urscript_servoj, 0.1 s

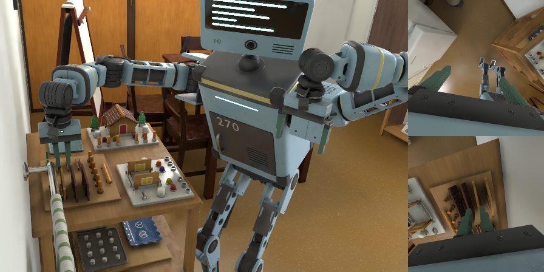R joints 125 32 -97 59 99 -93 -31, 639 -287 126, -2 1 -100, 85 -53 -2, 17. L joints 23 126 35 126 -44 89 -132, 316 295 289, 0 0 -100, 0 -100 0, 110. Torso joints 418. Base. Camera 1252 622 740, -75 -51 -43, -59 80 8
servoj([2.1836, 0.5553, -1.6968, 1.0340, 1.7308, -1.6218, -0.5345]) # right
rq_move(215) # right
servoj([0.3933, 2.2029, 0.6023, 2.2016, -0.7649, 1.5580, -2.2989]) # left
rq_move(0) # left
set_torso([0.418])
set_base([0.000, 0.000, 0.0000])

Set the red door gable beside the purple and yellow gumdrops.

servoj([2.1737, 0.5553, -1.6965, 1.0236, 1.7184, -1.6073, -0.5756]) # right
set_base([0.000, 0.000, -0.0002])
